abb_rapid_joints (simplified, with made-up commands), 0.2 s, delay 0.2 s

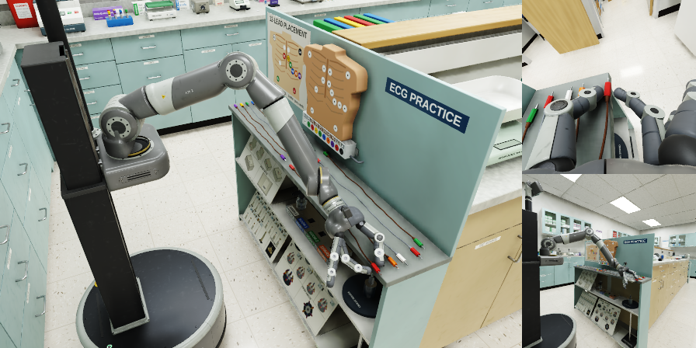R joints 21 64 -24 86 85 -33 96, 570 -609 780, 11 -87 -47, -93 7 -36, 17, tips 0 -21 176, 30 125 157, 0 19 178, -30 124 158. Torso joints 681. Base. Camera 5 -1159 1580, 33 76 -56, 91 -42 -2
MoveAbsJ [20.9,64.0,-23.6,86.4,85.0,-33.3,96.2], v10, fine, tool0;
g_MoveTo 16.7;
Set_thumb [0.0,-21.4,175.8];
Set_index [30.3,124.8,156.8];
Set_middle [0.0,18.6,178.2];
Set_ring [-30.3,123.6,158.0];
Set_torso [680.6];
Set_base [0.0,0.0,0.0];

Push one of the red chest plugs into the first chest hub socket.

MoveAbsJ [20.9,63.9,-23.9,88.2,77.4,-34.0,107.6], v40, fine, tool0;
g_MoveTo 16.6;
Set_thumb [0.0,-21.6,175.9];
Set_middle [0.0,18.9,178.3];
Set_ring [-30.3,125.3,157.3];
